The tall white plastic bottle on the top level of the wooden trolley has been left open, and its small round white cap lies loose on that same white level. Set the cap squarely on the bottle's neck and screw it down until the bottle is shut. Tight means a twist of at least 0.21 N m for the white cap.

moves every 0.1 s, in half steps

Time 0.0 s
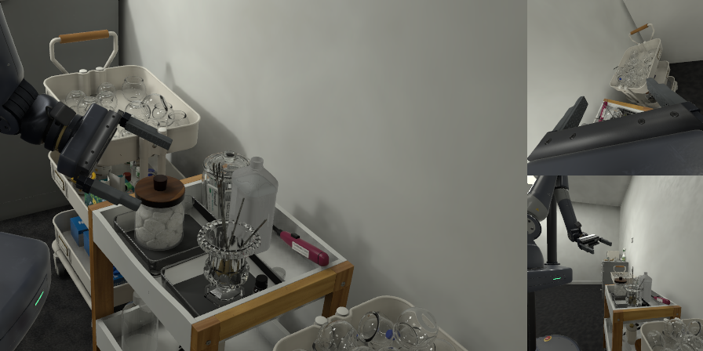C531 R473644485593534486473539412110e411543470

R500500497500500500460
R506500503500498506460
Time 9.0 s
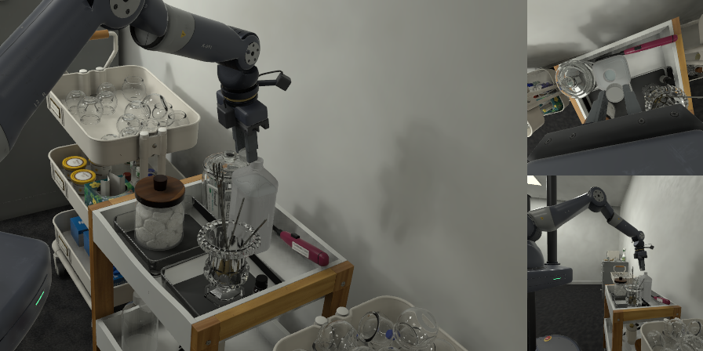C531 R510676560517598511555500416030e451579496

R518506516
R520508519
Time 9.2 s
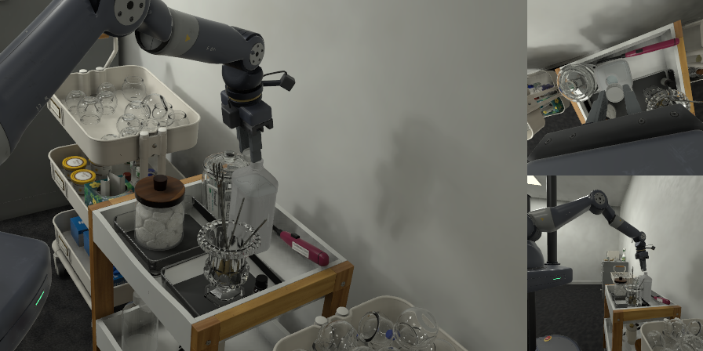C531 R512677563517598511555500416030e452581497

R520510517
R514508509
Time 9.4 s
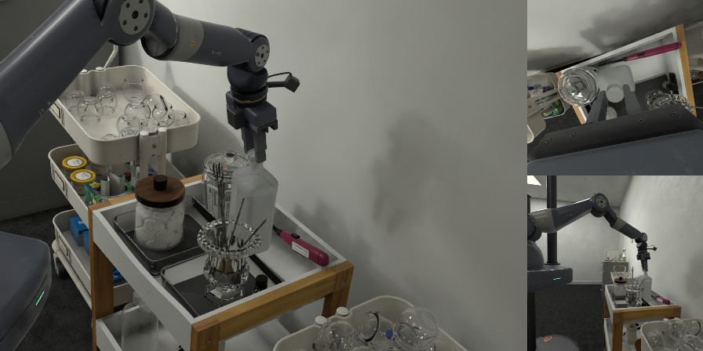C531 R514678564517598511555500416030e454585499

R506506503
R501504501
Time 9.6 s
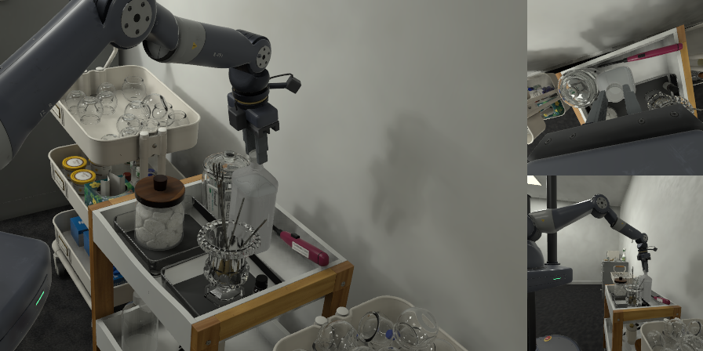C531 R515679565517598511555500416030e454586499

R501504501
R500504500494500508500
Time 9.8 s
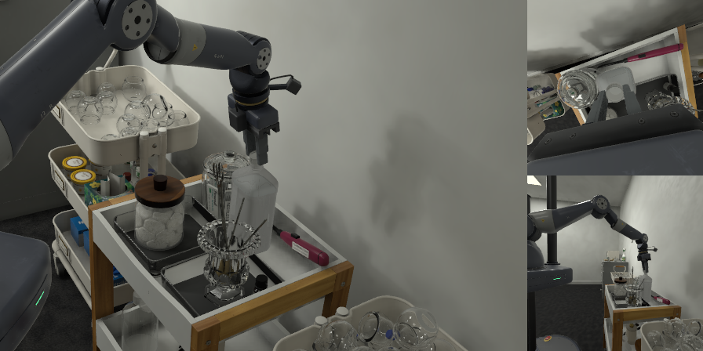C531 R515679565516598511555500416030e454587499

R500506500488500519500
R501510501486500523500
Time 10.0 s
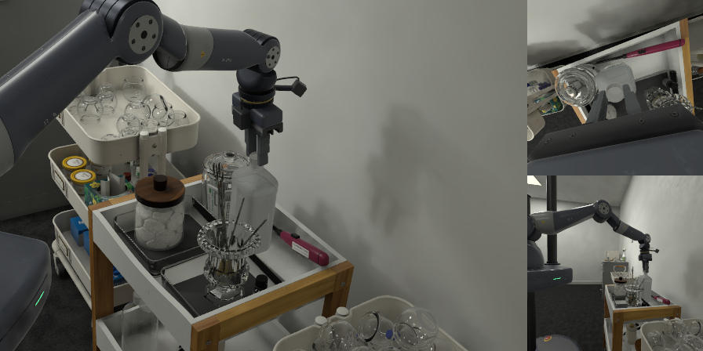C531 R515680565508600505555500416030e457593501

R500510500486500521500
R500506497492498512500
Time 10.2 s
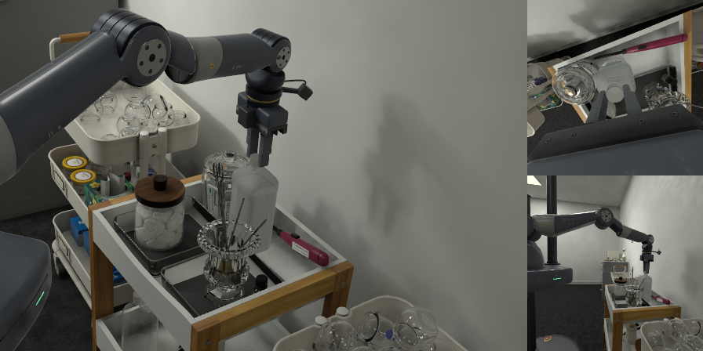C531 R515681565501600501555500416030e459602503

R499504496
R497504497499500501500
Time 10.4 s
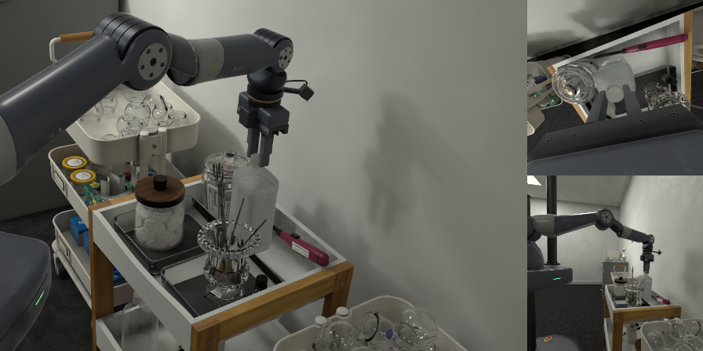C531 R515681565501600501555500417030e460603503

R497504497
hold
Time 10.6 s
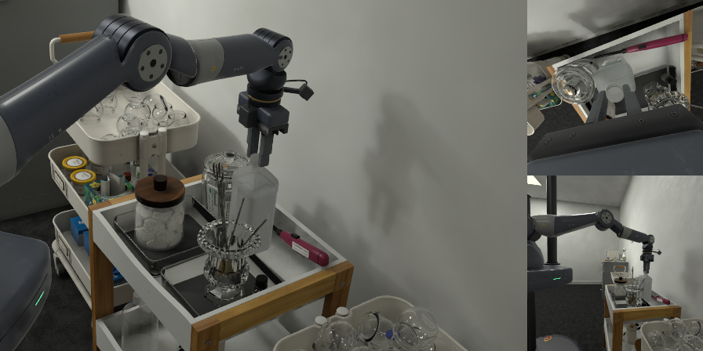C531 R515681565500600501555500417030e460604503

R497504497499504501500
R497504497499528501500
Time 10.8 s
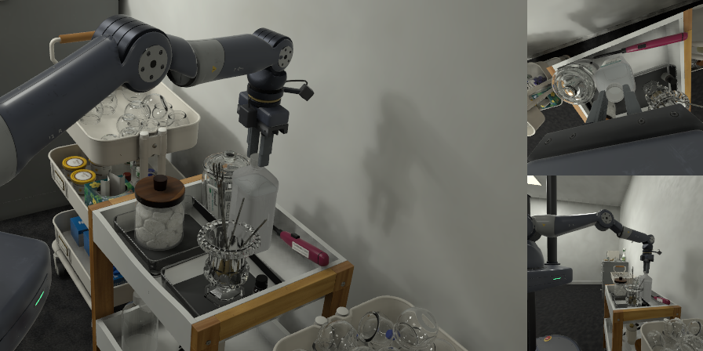C531 R515681565500600500552500415030e460604503

R497506497500554500500
R499506496500580500500
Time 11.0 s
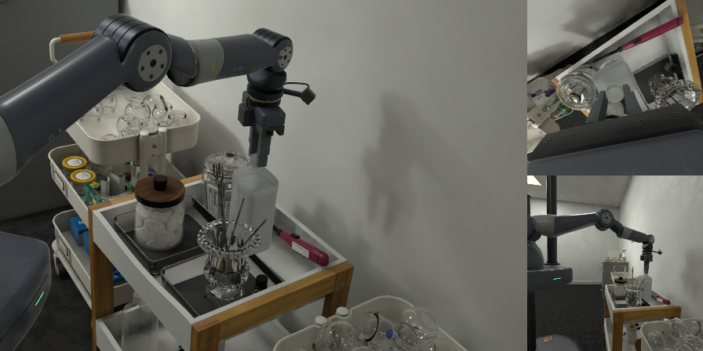C531 R515681565500600501530500405030e460604503

R499506496499600501500
R500506497499608501500
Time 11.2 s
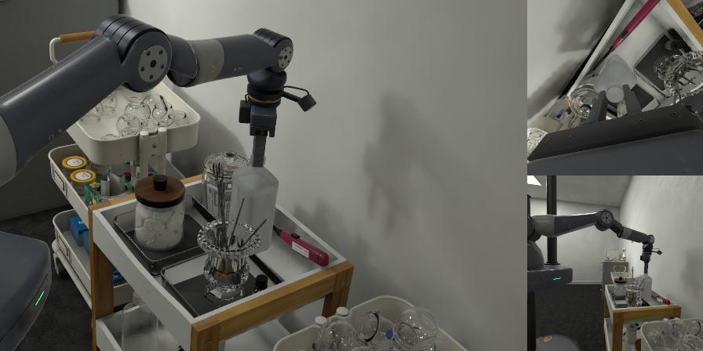C531 R515681565500600500501500400030e460604503

R500506497499608501500
R499506496500608500500
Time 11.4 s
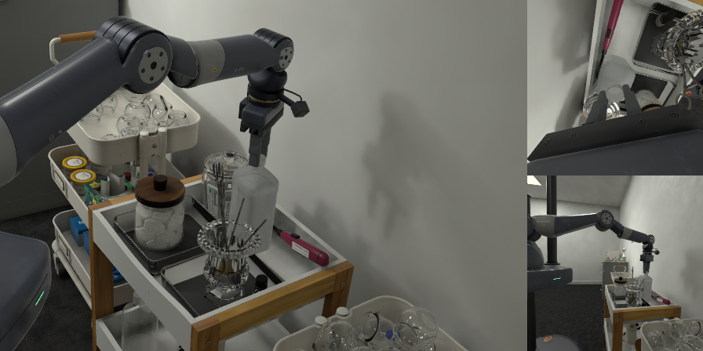C531 R515681565500600500452500412030e460605503

R499506496499610499500
R499506496499610501500
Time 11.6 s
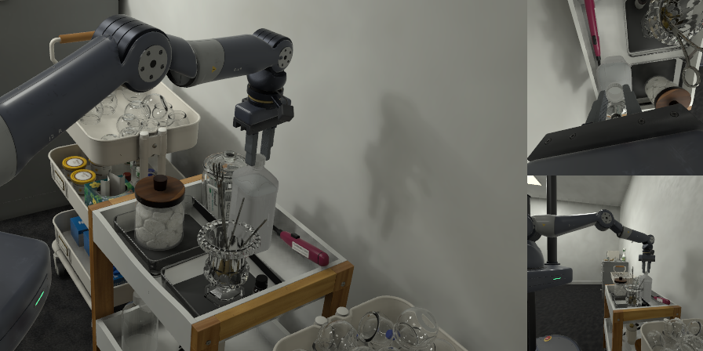C531 R515681565500600500421500438030e460604503

R500506497499610501500
R499506496500610500500
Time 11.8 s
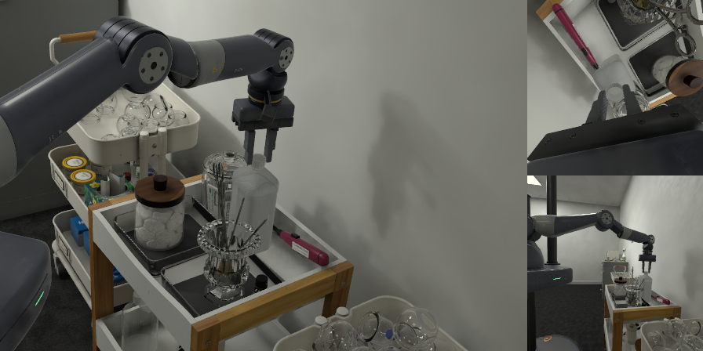C531 R515681565500600500403500475030e460605503

R499506496499608499500
R499506496497610500500
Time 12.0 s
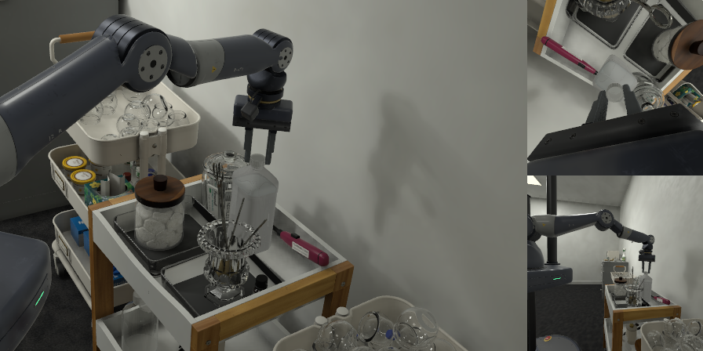C531 R515681565500600500401500515030e460604503

R499506496499608501500
R500506494500610500500
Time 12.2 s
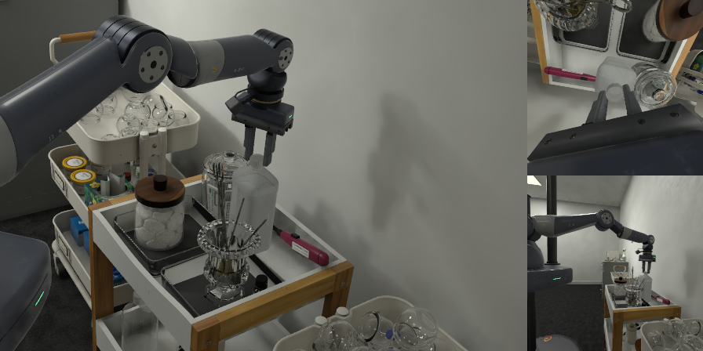C531 R515681565500600501415500553030e460605503

R500508494499610501500
R499510496499608501500
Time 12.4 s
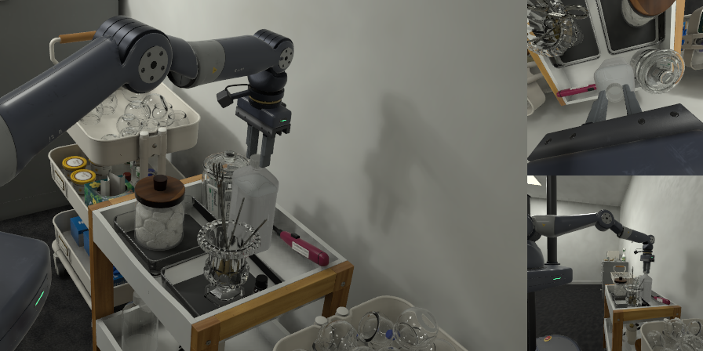C531 R515681565500600501443499582030e460605503

R499512496497608500500
R497516494499608501500
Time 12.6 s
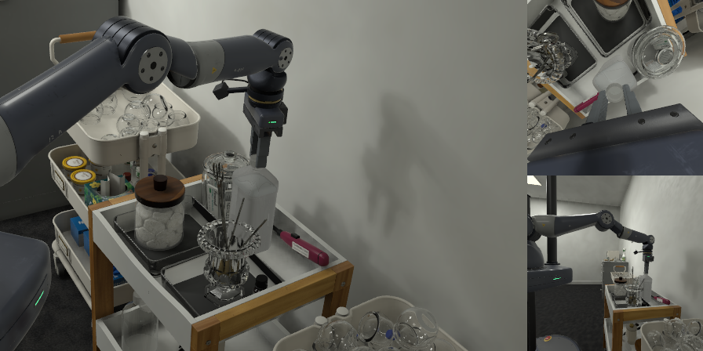C531 R515682565500600500481500598030e460605503

R497518494499602501500
R497518494499594501500
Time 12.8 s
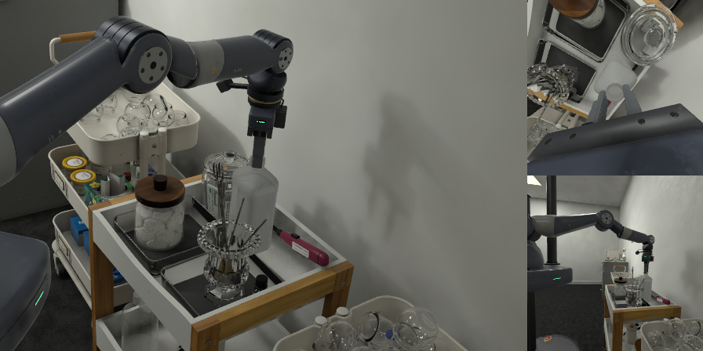C531 R515682565500600501509499600030e460605503

R497520494499586501500
R497520494499576501500
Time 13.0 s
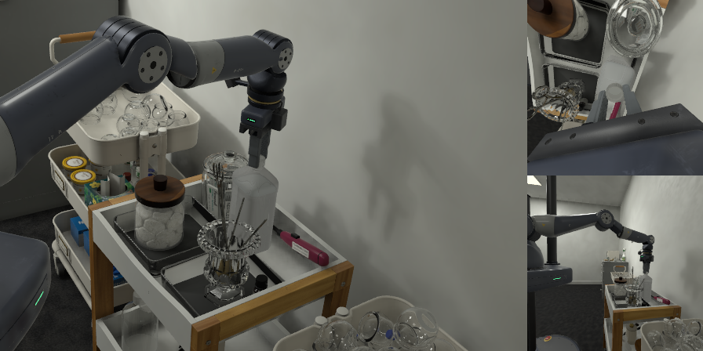C531 R515682565500600501547499588030e460605503

R497520494499564501500
R497520494499554501500
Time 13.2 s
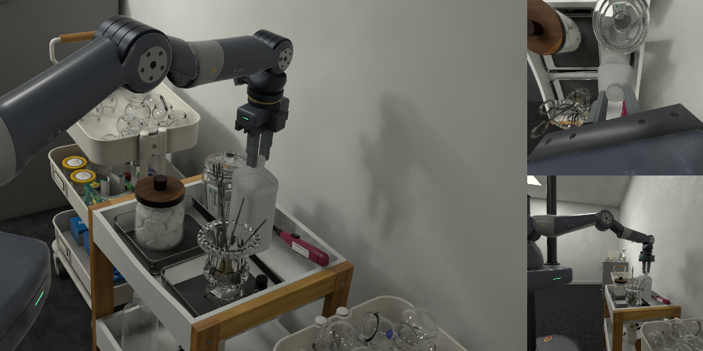C531 R515682565500600501565499576030e460605503

R497520494499546501500
R497520494499538501500
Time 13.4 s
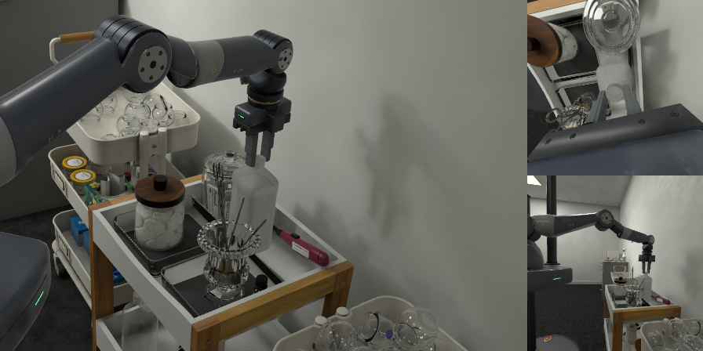C531 R515682565501600501576499565030e460605503

R497520494499530501500
R497520494499518501500
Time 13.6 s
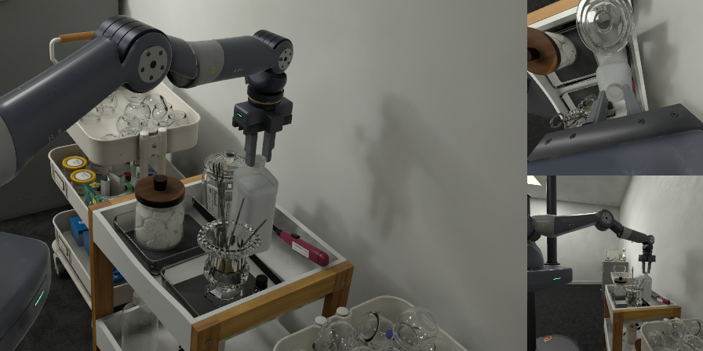C531 R516682565501600501581499558030e460605503

hold
hold
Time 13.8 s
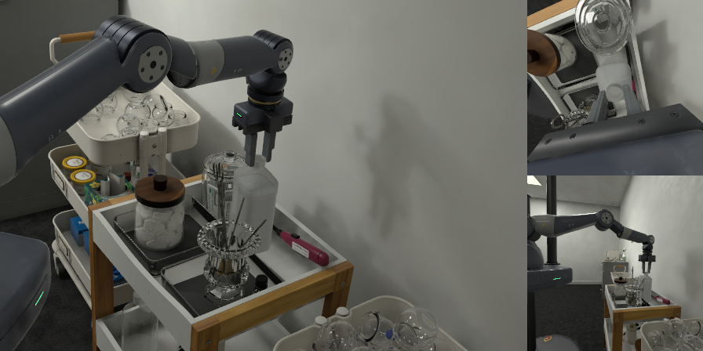C531 R516682565501600501582499558030e460605503

R496510496
R496502496499504501518
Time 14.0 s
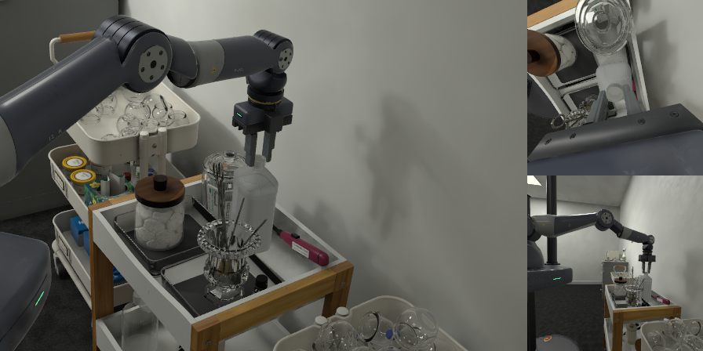C531 R515682565501600501582499557031e460605503

R496500496
hold
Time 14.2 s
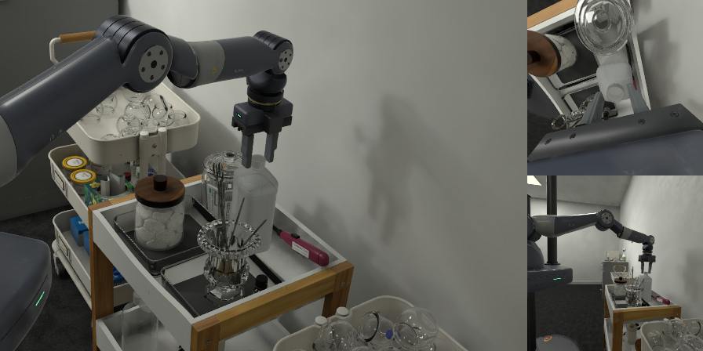C531 R515682565500600500583500556048e460604503

R497496497500500500500
R499494499500500500512
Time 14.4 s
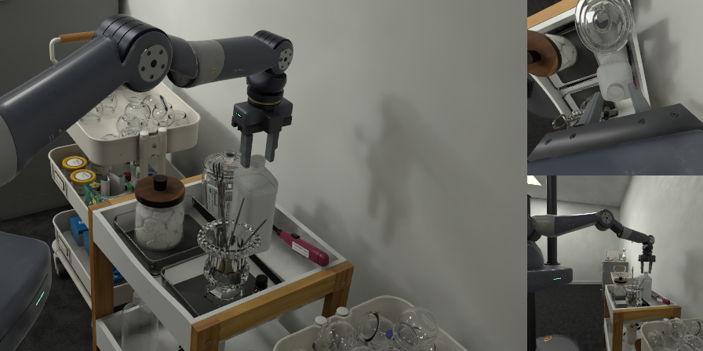C531 R515682565500600500582500557052e460604503

R499476499
R499456499
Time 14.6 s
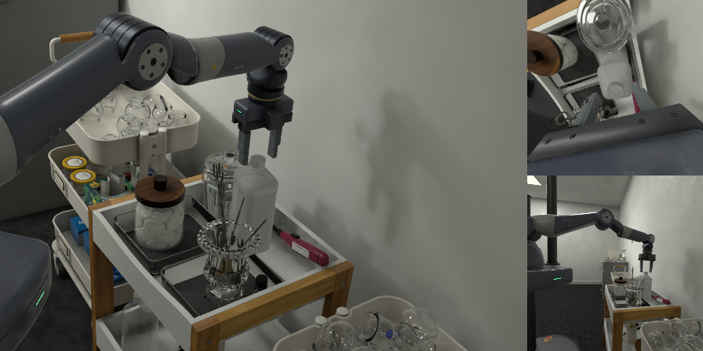C531 R515680565500600500583500556060e460603503

R499430499504500496500
R499414499510500491500
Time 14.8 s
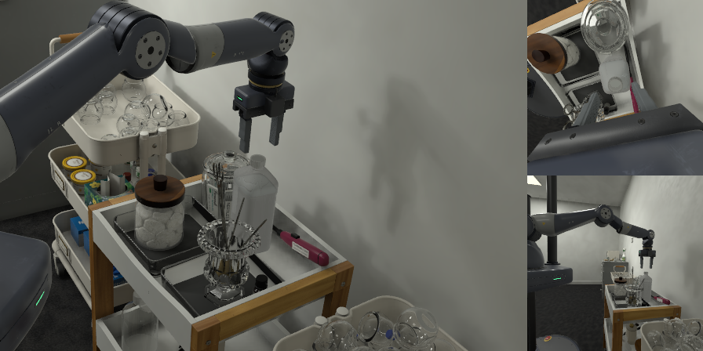C531 R515670565502600502583497556060e459599502

R496418493519500483500
R493434490528500477500
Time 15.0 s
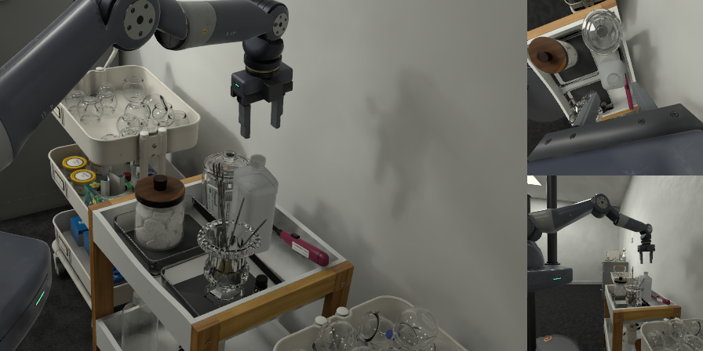C531 R515662564510599511582486556060e456586498

R488440487534500472500
R484440482537500466500
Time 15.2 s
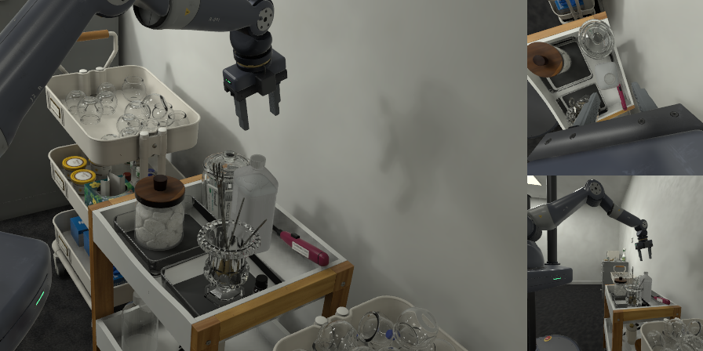C531 R514655563521595524579469553060e450573492

R477444475537500466500
R473448468535500471500
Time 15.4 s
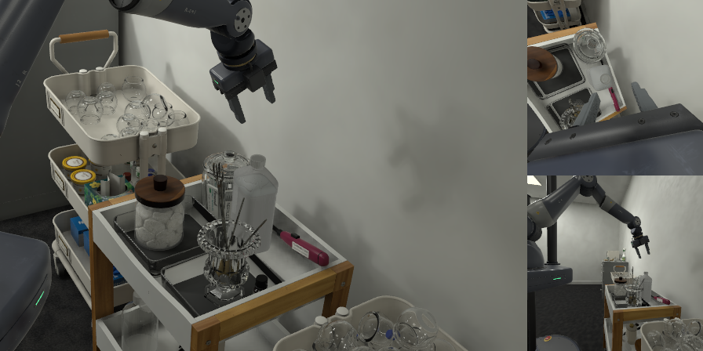C531 R511649560533587537574452547060e443561484

R473456468528500477500
R476466471515500487500
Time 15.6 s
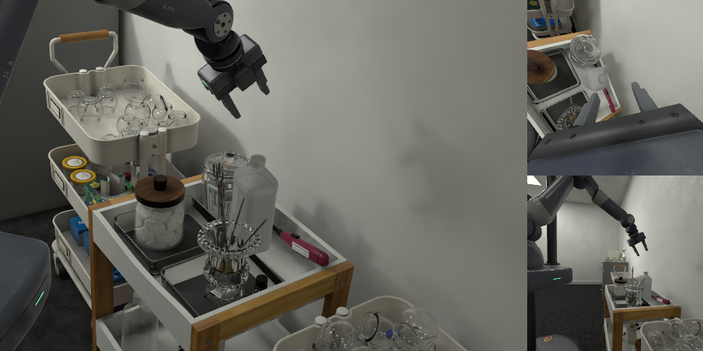C531 R508645557539580545570443542060e438554478

R481478479506500495500
R491490490
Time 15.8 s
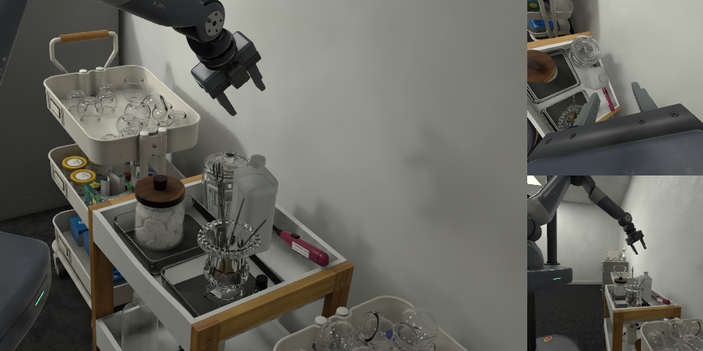C531 R506643555540579546569441542060e435552475

hold
R501500499500500500500
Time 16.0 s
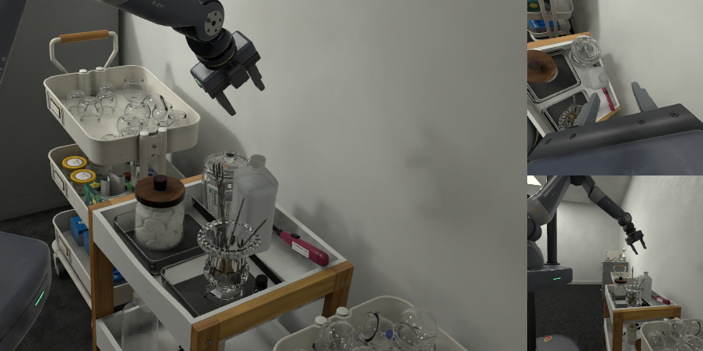C531 R506643555540579546569441542060e435551474

hold
R499498499
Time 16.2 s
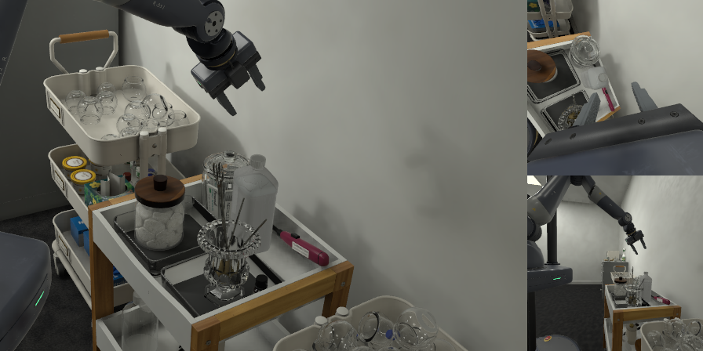C531 R507643555540579546569441542060e435551474

hold
hold
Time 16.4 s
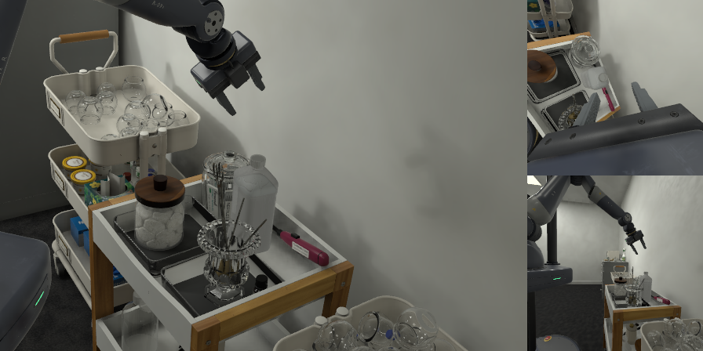C531 R507643555540579546569441542060e435551474

hold
hold
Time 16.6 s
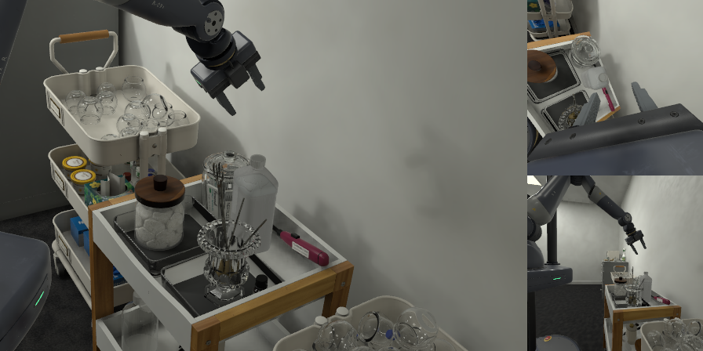C531 R507643555540579546569441542060e435551474

hold
hold
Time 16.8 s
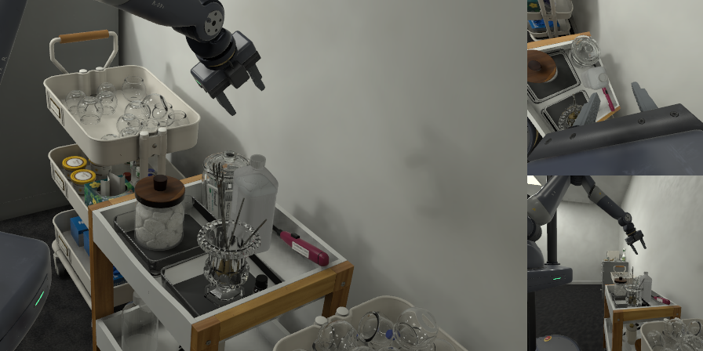C531 R507643555540579546569441542060e435551474

hold
hold
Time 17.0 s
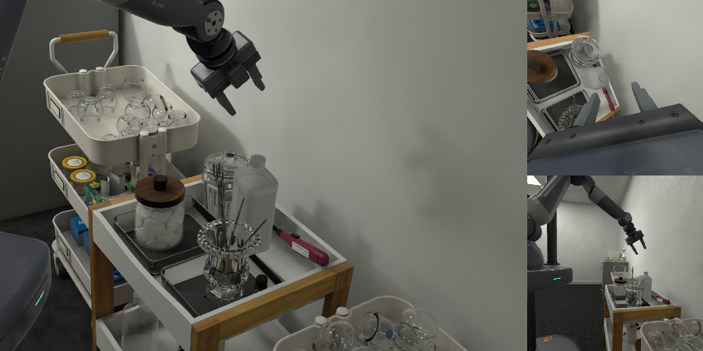C531 R507643555540579546569441542060e435551474

hold
hold
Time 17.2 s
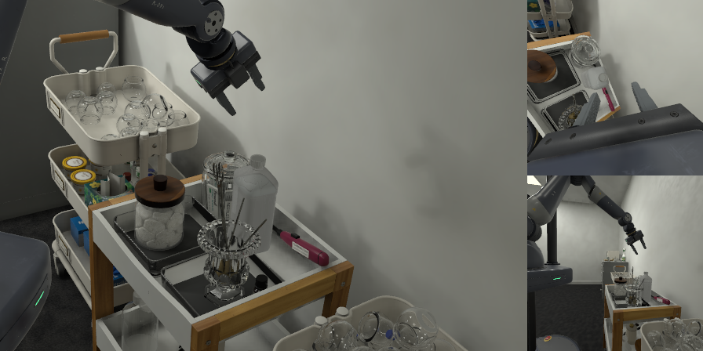C531 R507643555540579546569441542060e435551474

done
